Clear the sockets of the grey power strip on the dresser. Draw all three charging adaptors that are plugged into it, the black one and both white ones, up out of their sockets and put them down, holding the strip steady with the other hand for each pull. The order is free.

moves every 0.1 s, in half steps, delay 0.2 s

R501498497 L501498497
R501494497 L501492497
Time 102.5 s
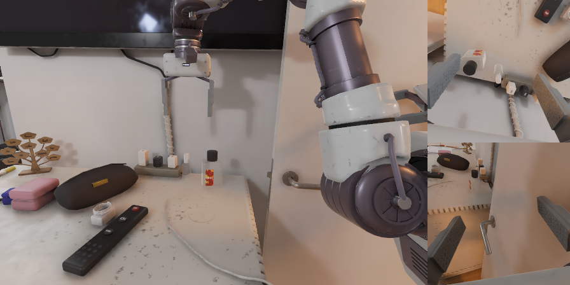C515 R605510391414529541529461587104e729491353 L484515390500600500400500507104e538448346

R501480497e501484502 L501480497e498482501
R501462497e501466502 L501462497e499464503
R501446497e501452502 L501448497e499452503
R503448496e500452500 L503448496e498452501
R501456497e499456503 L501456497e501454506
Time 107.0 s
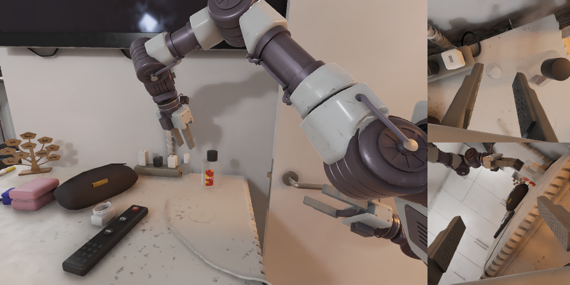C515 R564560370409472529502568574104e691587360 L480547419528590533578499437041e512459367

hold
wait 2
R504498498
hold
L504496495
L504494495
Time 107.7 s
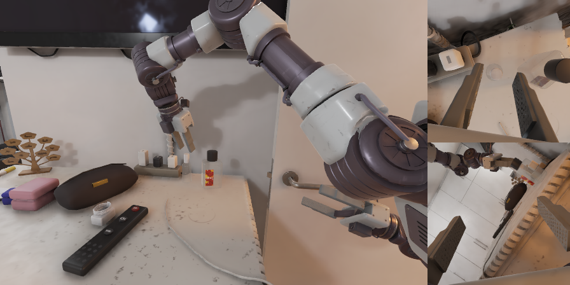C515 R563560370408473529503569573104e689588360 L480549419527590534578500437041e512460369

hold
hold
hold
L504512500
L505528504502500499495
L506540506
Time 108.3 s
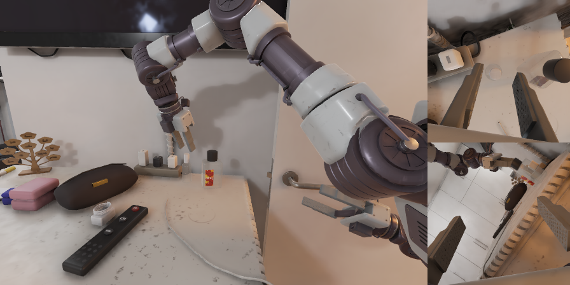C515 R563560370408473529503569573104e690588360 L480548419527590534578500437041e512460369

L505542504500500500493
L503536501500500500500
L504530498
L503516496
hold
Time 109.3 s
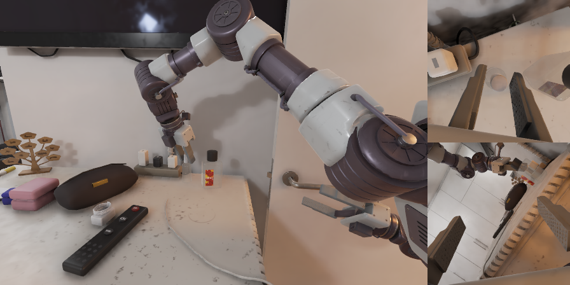C515 R563560370408473529503569573104e690588360 L481559420528590534578500437030e511466374

hold
hold
hold
L503498496501500502497
hold
hold
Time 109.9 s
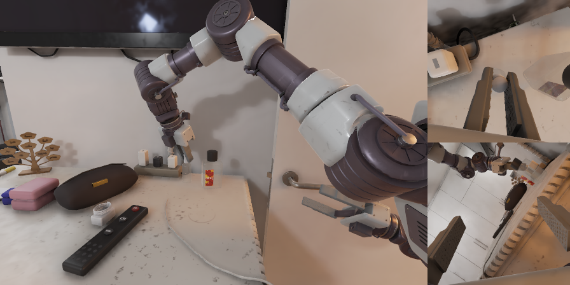C515 R563560370408473529503569573104e690588360 L481559420528590534578500437017e511466374

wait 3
L508492502
L514488509
L522488515
L528492519
L529496521
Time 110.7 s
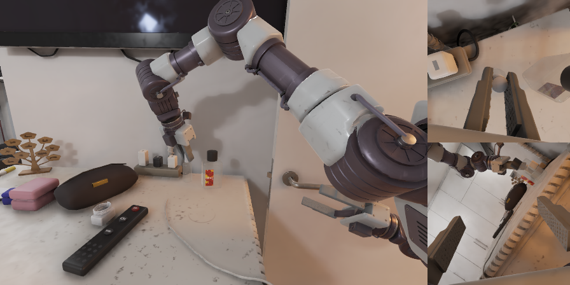C515 R563560370408473529503569573104e690588360 L482559421528590534578500437017e512465374

L528498519
L520504512
L513508507500500500516
hold
hold
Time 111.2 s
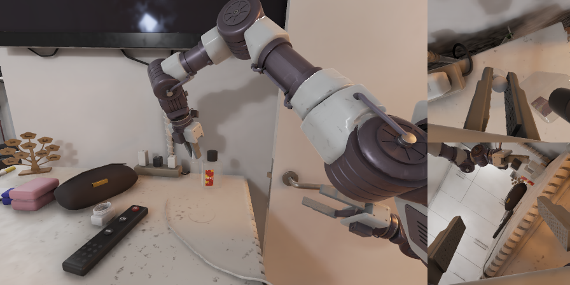C515 R563560370408473529503569573104e690588360 L487558426527590534578500437017e517465377

L503498496
hold
hold
hold
R489494501502502504500 L501486497500498500500
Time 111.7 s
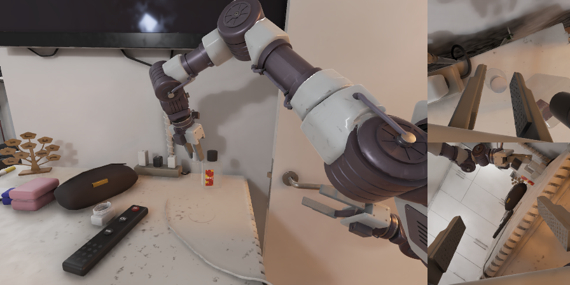C515 R563560370408473529503569573104e690588360 L488559426528590534578500437033e517465378

R474488507502504508500 L501474497498496501503
R451482506502502508500 L499460498499494503500
R432480505502496504500 L497456495497492504504
R411478500505492497500 L486460491498490505500e509478484
R401480497507488492500 L472470490497484506503e503484485
R395480491508486489500 L454484486495478507500e494494489
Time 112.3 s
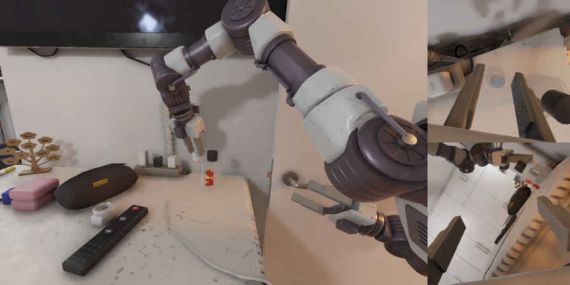C515 R554558372410469529500568574104e680590361 L487553426525590534580501440038e519462376

R392482490509484484500 L441492487495474507500
R393484487510484481500e409438563 L432500491496472505500
R394484489511484478500 L426504501495470503503
R395486491512486475500 L425506513496470500500
R395488495513486473500 L425504520496470500500
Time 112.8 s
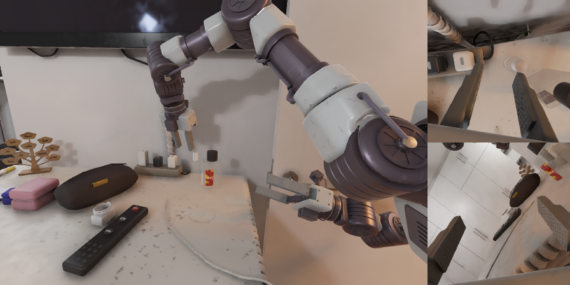C515 R528553371404476517498563578104e657582374 L476550424514593535589503455041e518460373

R394490502514484472500 L428500527497470499500
R400496508513484470500 L435500531497472499500
R416502518511482474500 L446508531497476499500
R435504523507478480500 L458518527497480499500
R463506524503480489500 L476524519500486500500
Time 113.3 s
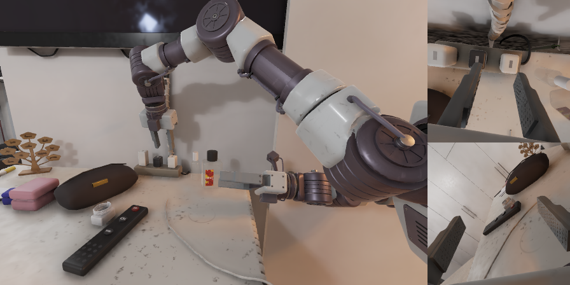C515 R502551371400496503500554584104e635561385 L457551430507594533598501479044e505468371

R484504517502484495500 L491522509
R498502508 L501512502
hold
hold
hold
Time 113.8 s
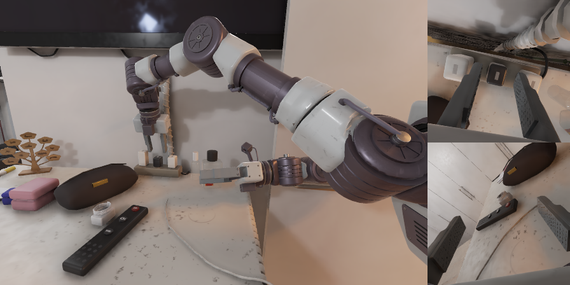C515 R492553376401505489493552585104e627550388 L451556435504594533599500488044e500475372

hold
L504498498
R504498498
R507496496 L505496497
L505496497
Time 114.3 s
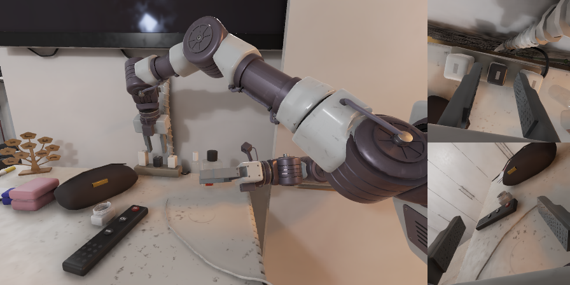C515 R492553376401506489493551585104e627550387 L451556435504594533599500488044e500476372

hold
hold
hold
L504514498
L506528499
L506542499500502500500
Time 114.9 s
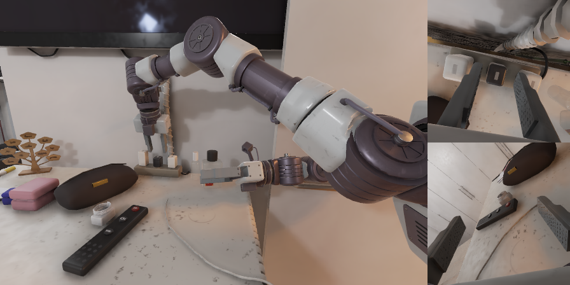C515 R493553376401506489493551585104e628550388 L451556435504594533599500488044e500476372

L504544500500502500496
L504542498
L504532498
L503516496
L504504495
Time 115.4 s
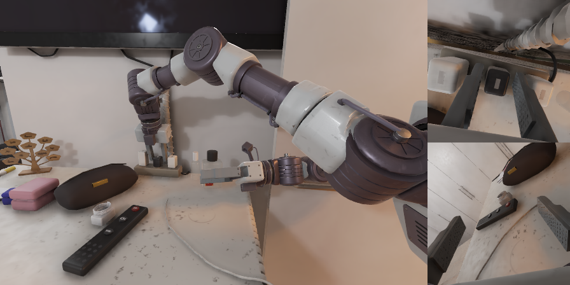C515 R493553376401506489493551585104e628550388 L451566435504594533599500487040e499480375

hold
L505496497500500500460
hold
hold
hold
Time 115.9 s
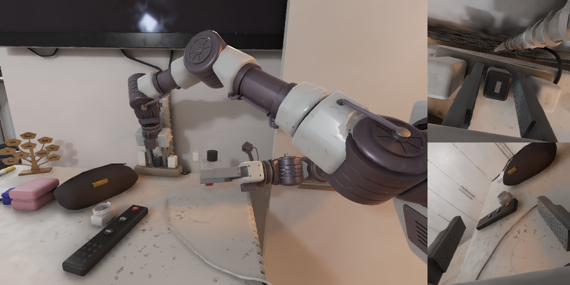C515 R493553376401505489493551586104e628550388 L451568435504594533599500488040e500481376

hold
hold
hold
hold
hold
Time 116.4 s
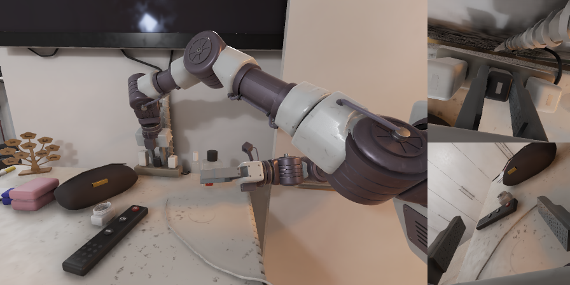C515 R493553376401505489493551585104e628550388 L451568435504594533599500488027e499481376

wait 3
L503496496
hold
hold
L503496494500496500500
L505496493500492500500
L508496489500482500500
L512496484500476500500
L516496483500468500500
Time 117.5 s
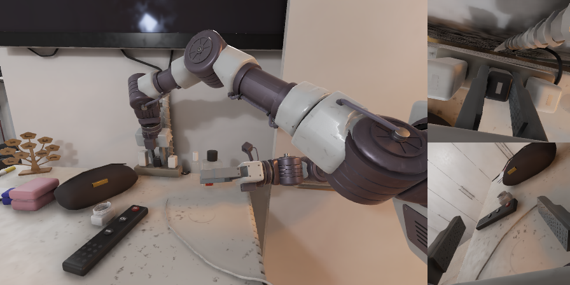C515 R493553376401506489493551585104e628550388 L451568435504594533599500490027e500481376

L516494480500462500500e534470509
L516494480500460500500e536470508
L517494477500460500500e537474510
L519496476498460501500e538478511
L520496478498458501500
